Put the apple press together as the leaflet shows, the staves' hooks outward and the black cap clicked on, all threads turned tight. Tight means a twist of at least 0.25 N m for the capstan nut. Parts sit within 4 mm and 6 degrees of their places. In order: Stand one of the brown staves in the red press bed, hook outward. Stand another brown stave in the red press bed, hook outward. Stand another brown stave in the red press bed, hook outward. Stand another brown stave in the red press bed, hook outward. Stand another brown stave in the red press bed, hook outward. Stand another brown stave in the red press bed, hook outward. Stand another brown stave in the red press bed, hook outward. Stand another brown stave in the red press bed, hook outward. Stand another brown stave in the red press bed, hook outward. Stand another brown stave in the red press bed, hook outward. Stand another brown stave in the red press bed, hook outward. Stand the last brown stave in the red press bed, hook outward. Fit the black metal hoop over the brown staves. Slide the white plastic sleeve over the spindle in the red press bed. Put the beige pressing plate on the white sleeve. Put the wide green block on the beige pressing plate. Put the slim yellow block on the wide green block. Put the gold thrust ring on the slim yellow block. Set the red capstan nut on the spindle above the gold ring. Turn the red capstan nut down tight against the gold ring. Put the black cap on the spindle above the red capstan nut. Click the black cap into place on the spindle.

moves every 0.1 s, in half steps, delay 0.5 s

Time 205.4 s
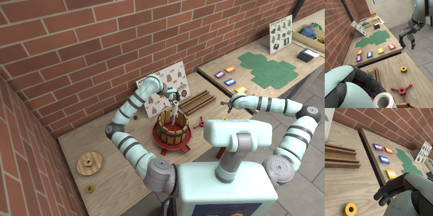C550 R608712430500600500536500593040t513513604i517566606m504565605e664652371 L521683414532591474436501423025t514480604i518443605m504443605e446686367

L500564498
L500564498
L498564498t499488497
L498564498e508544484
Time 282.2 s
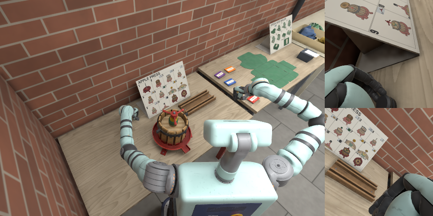C550 R609689430500600500467500594000t518537568i514540605m505537563e674655361 L456767453500600500473500404024t513480605i518444605m503443606e460723359

L527432466500520500500
L537418453500528500500t501491498m501504498
L543408445500534498500t501490497i500506498m501505498
L549404443500538498500t501489497i500507498
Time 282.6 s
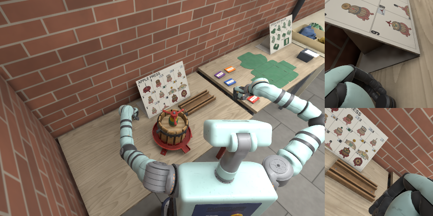C550 R609689430500600500467500594000t518537568i514540605m505537563e674655361 L456765452500600500473500404022t513478604i518443605m503443606e458723358

L549404441498540500500
L551402443498542500500e474464504
L551402445498544498500
L553404445498548498500
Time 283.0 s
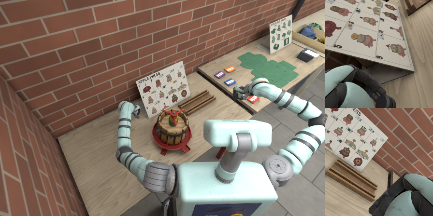C550 R609689430500600500467500594000t518537568i514540605m505537563e674655361 L463749445499600501457500410022t513478604i517444605m503444605e452722353

L559404447498552498500
L567408451498556498500
L575414455498562498500e507438546
L585424463498566498500e525442556
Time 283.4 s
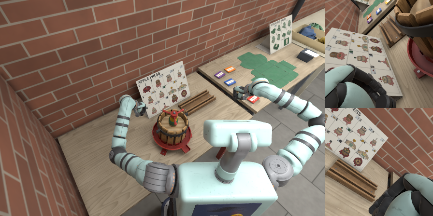C550 R609689430500600500467500594000t518537568i514540605m505537563e674655361 L474727432499600501432500426022t513478604i518444605m504444605e446715353

L596434469498564498500e539446563
L602454472498546498500e545462557
L600472476500526498500e545482547
L586486479500512498500e541494535
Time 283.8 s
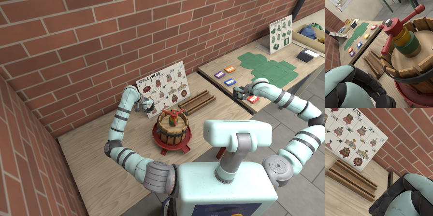C550 R609689430500600500467500594000t518537568i514540605m505537563e674655361 L487707422499600501409500458022t513478604i518444605m504444605e444702359

L568498485e536502525
L542508491t500491498i500505499e524510514
L520516494t500492499i500504499m500504499
L508514496
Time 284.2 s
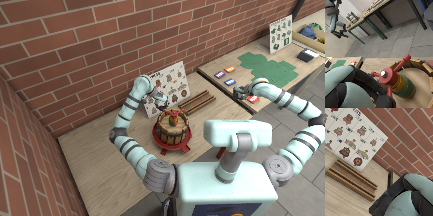C550 R609689430500600500467500594000t518537568i514540605m505537563e674655361 L508695415499600500400499497022t513478604i518444605m504444605e452694371

hold
hold
hold
L498504500
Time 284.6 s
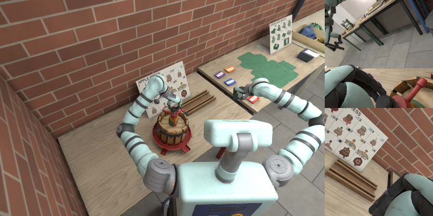C550 R609689430500600500467500594000t518537568i514540605m505537563e674655361 L520695413500600500400500500022t513478604i518444605m504444605e457695374

L498508500
L500510500500500502500
L500510500
L500510498
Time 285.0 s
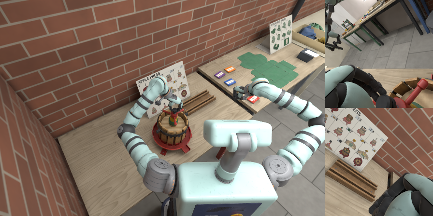C550 R609689430500600500467500594000t518537568i514540605m505537563e674655361 L521696413500600500400500500022t513479605i518444605m504444605e458696374

L500510498
L500510498
L498510498
L498508498
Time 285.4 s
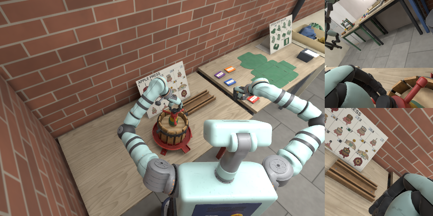C550 R609689430500600500467500594000t518537568i514540605m505537563e674655361 L521698413499600500400499500022t513479605i518444605m504444605e458697374

hold
hold
L500502498
hold
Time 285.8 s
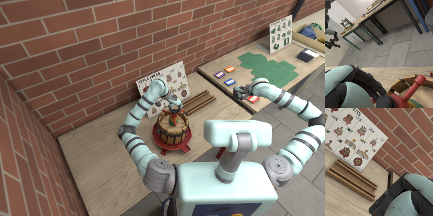C550 R609689430500600500467500594000t518537568i514540605m505537563e674655361 L521699413499600500400499500022t513478605i518444605m504444605e458698373

hold
L500504498
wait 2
Lt500493498m500503499
Lt500498500i500501500m500501500
Lt500501500i500499500m500499500
Lt500501500i500498500m500498500
Lt500502500i500498500m500498500
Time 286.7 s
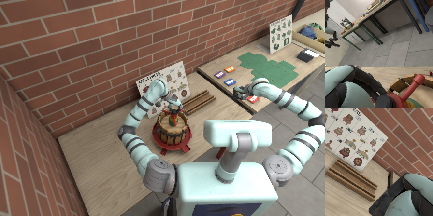C550 R609689430500600500467500594000t518537568i514540605m505537563e674655361 L521700413499600500400499500023t513479605i518444605m503443605e458699373

Lt500502500i500497500m500497500
Lt500505500i500495500m500495500
hold
hold
Lt500501500
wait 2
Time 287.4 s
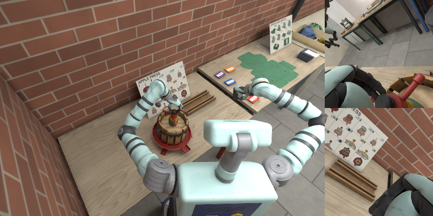C550 R609689430500600500467500594000t518537568i514540605m505537563e674655361 L521700413499600500400499500028t513481605i518441605m503440605e458699373

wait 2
L500500498
L500490498
L498480496
L498478496
L498480498
L498488498
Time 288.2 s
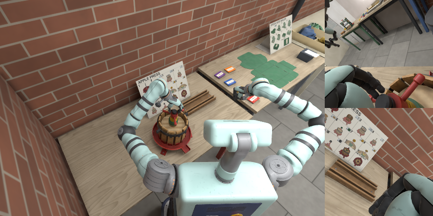C550 R609689430500600500467500594000t518537568i514540605m505537563e674655361 L521700413499600500400499500035t513485605i518437605m503437605e458699373

hold
hold
Lt500496500i500502500m500503500
Lt500493500i500505500m500506500
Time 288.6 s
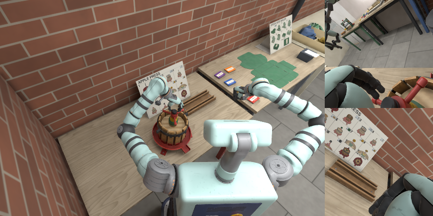C550 R609689430500600500467500594000t518537568i514540605m505537563e674655361 L521695413499600500400499500035t513485605i518437605m503437605e457695374

hold
Lt500494500i500505500m500506500
Lt500494500i500505500m500506500
Li500505500m500506500
Lt500494500i500505500m500506500
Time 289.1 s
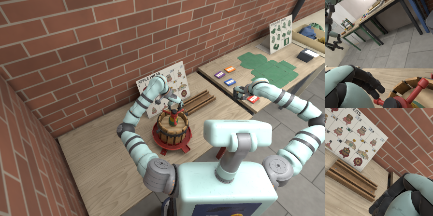C550 R609689430500600500467500594000t518537568i514540605m505537563e674655361 L521695413499600500400499500030t513482605i518439605m503440606e457694374

Lt500494500i500505500m500506500
Lt500494500i500505500m500506500
Lt500494499i500505500m500506499
Lt500494499i500505500m500506499
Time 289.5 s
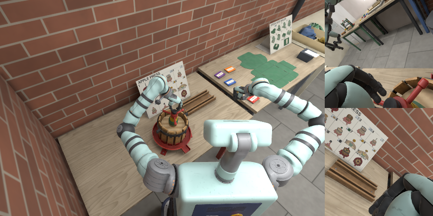C550 R609689430500600500467500594000t518537568i514540605m505537563e674655361 L521695413499600500400499500016t513475605i518445605m503447606e457694374

Lt500495500i500505500
Li500506500m500502500
Lt500495498i499505498m500502499
Lt501485494i498511496m500505498
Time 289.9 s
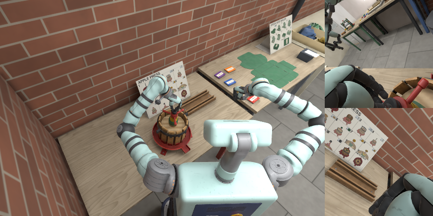C550 R609689430500600500467500594000t518537568i514540605m505537563e674655361 L521695413499600500400499500003t513468605i518451605m503454606e457694374

Lt501485494
Lt501491497i500506498m501503499
Lt501498499i501503499m501500500
Lt501499499i501502499
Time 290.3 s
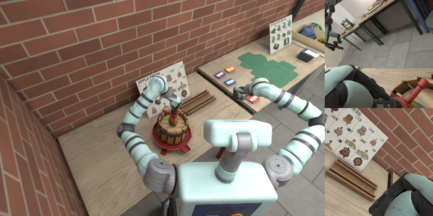C550 R609689430500600500467500594000t518537568i514540605m505537563e674655361 L521695413499600500400499500000t513464605i518457605m503458605e457694374

Lt500498499
Lt500496499
L500504498t500496499i499503499
L500508498
L500510498
L500510498
L500512498i500503499
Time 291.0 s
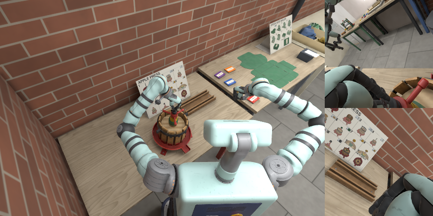C550 R609689430500600500467500594000t518537568i514540605m505537563e674655361 L521695413499600500400499500000t513464604i518456606m504459605e457694374

L500512498t501493497i500505498m500502499
L498516498t502483493i499511495m500505497
L498520498t503474487i498517492m500508496
L498522500500500500500i497517492
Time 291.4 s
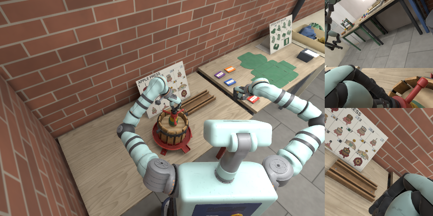C550 R609689430500600500467500594000t518537568i514540605m505537563e674655361 L521696413499600500400499500000t513464604i518456606m504459605e457696374

L496526500
L494528502t504485493i498511495m502503499e506522496
Lt504487494i498508496
L496504500500500500500
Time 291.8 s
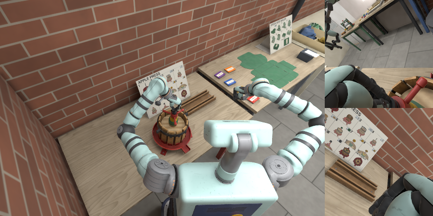C550 R609689429500600500467500594000t518537568i514540605m505537563e674655361 L521697413500600500400500500000t512462604i519458605m504460604e457696374

R496502500 L494504500t503484492i497509495m500504498
L496504500t504482491i499512494m500505497
Lt504483491
Lt504486493i499509495m501504498
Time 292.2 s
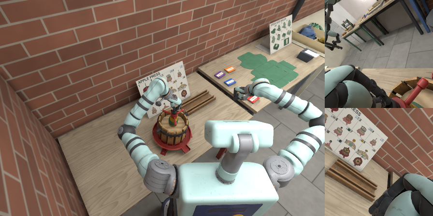C550 R609689429500600500467500594000t518537568i514540605m505537563e674655361 L522697413500600500400500500000t512458603i520462604m503461603e458698374

Lt504488494i498508496
Lt504487493i499509495
Lt505487494i501509496
Lt503493496i502505498m501503499
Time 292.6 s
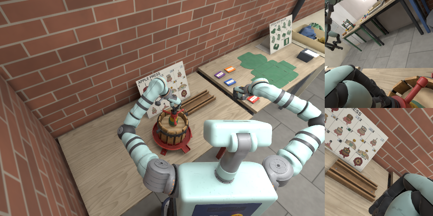C550 R609689430500600500467500594000t518537568i514540605m505537563e674655361 L521697413501600500400501500000t511457602i518461604m502461604e458697374

Lt501502500i500499501m501500501
Lt500504500i501497501m501499501
L496492498m500499501
L498466498500500502500t499503500
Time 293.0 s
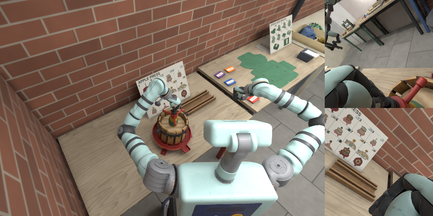C550 R609689430500600500467500594000t518537568i514540605m505537563e674655361 L521697413501600501400501500000t511457602i517461604m502460604e458697374

L492450500500496502500i501498501
L478458500500488500500t498503500
L452474503500474500500t498507501i502495502m500496502
L420492511500456500500t497524504i502479504m498481505
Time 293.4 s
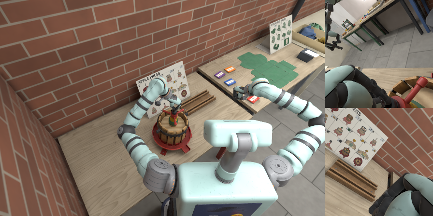C550 R609689430500600500467500594000t518537568i514540605m505537563e674655361 L521697413501600500400501500000t512458601i519460604m503460604e457697374

L396502514500444500500t497545503i502459502m499460504
L384506514500442500500t499545500i500458497m500456499e439502439
L382506516500442500500t501533497i499471495m502469497e447504439
L382506516500442500500t502516497i497486496m502485496e453500439
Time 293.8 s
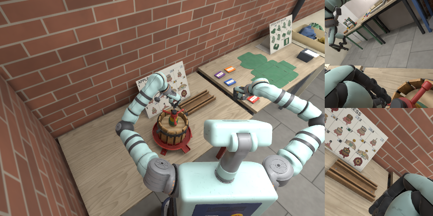C550 R609689430500600500467500594000t518537568i514540605m505537563e674655361 L517688414500600500400500493000t512459601i520459605m503460604e453689373

L382504516500442500500e459494441
L382506516500440502500i498499500e467492449
L384506516500440502500t501500500e473490456
L390506516500442502500i499501500e479490462
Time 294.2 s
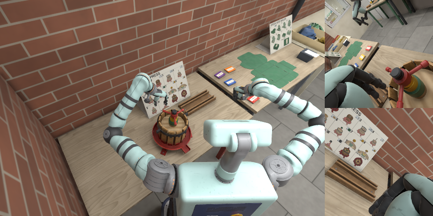C550 R609689430500600500467500594000t518537568i514540605m505537563e674655361 L494688417500600500411500454070t509501604i522419606m502419608e440689359

L406504513500450502500t501500501e484490470
L432504509500460502500t501500501i499500500e490492482
L460504505500474502500
L482502502
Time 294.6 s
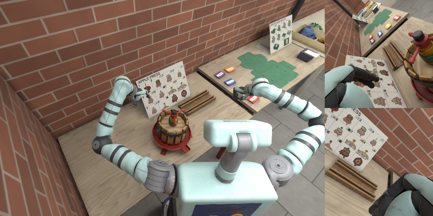C550 R609689430500600500467500594000t518537568i514540605m505537563e674655361 L468689421501600500440500420081t511511602i519410604m503410605e432688347

hold
hold
hold
hold
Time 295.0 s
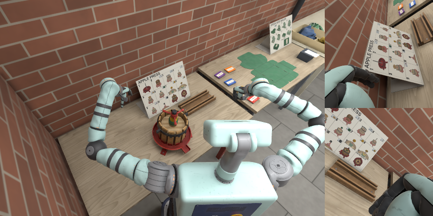C550 R609689430500600500467500594000t518537568i514540605m505537563e674655361 L450689424501600500471500404081t512512603i518410604m503410605e429686343

hold
L504500498
hold
hold
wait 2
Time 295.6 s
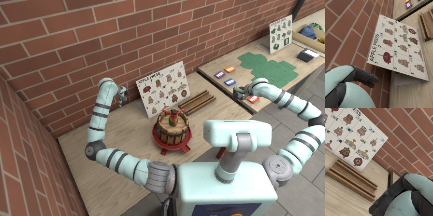C550 R609689430500600500467500594000t518537568i514540605m505537563e674655361 L449689424500600500473500404081t513511603i518411604m503410605e429686343

hold
hold
hold
hold
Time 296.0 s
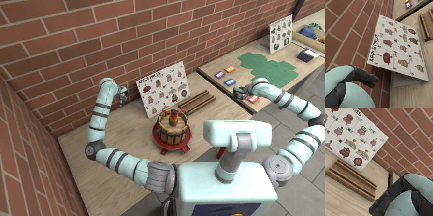C550 R609689430500600500467500594000t518537568i514540605m505537563e674655361 L449689424500600500473500404081t513511603i518411604m503410605e429686343

hold
hold
hold
hold
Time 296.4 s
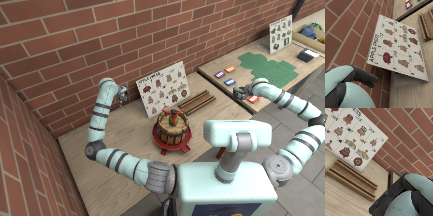C550 R609689430500600500467500594000t518537568i514540605m505537563e674655361 L449689424500600500473500404081t513511603i518411604m503410605e429686343

hold
hold
hold
hold
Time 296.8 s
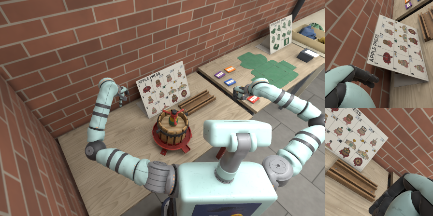C550 R609689430500600500467500594000t518537568i514540605m505537563e674655361 L449689424500600500473500404081t513511603i518411604m503410605e429686343

done
